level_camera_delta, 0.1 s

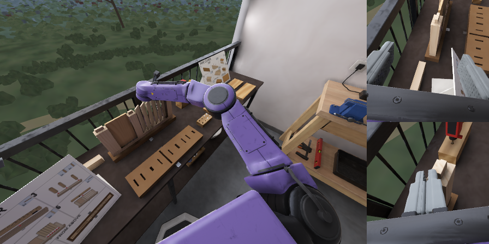R -134 423 638, 16 56 81, 98 0 -20, 5. L -538 305 166, 43 49 76, 82 15 -56, 94. Base. Camera 1484, 0 73 68, 100 0 0

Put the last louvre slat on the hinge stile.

R500501500499500500515 L500500501 B500500500
